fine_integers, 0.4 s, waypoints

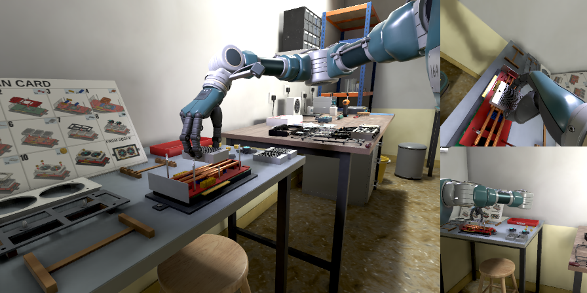R 485 -51 91, -1 0 -100, 18 98 0, 51, tips 15 14 124, 24 80 126, 7 80 125, -10 42 56, -22 42 51. Base. Camera 202 399 213, 47 -86 -22, -88 -47 -3
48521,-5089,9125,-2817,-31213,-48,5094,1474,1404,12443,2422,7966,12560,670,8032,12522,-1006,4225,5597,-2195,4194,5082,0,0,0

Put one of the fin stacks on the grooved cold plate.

48480,-5051,8499,-2965,-31375,-164,3611,1774,3204,12143,2339,6974,12446,634,7220,12371,-1018,4245,5584,-2140,4152,5108,-3,-3,2
